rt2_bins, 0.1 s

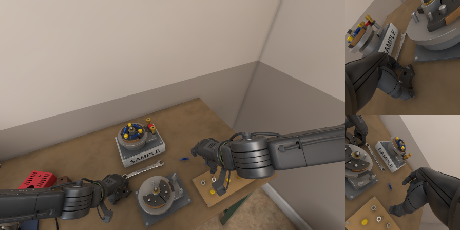R 391 -104 171, 12 -8 -99, 78 62 4, 39, tips 13 4 104, 13 74 105, 5 37 63, -8 33 55, -18 33 50. L 369 176 13, -1 0 -100, -90 43 1, 34, tips 12 -7 105, 13 -71 105, 5 -36 62, -9 -34 55, -18 -32 50. Base. Camera 136 -2 609, 73 -2 -68, -3 -100 0

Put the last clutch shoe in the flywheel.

0 128 128 128 128 128 128 131 128 128 128 128 128 128 128 128 128 128 128 128 128 128 128 128 128 128 128 128 128 165 128 126 128 128 130 128 128 128 128 128 128 128 128 128 128 128 128 128
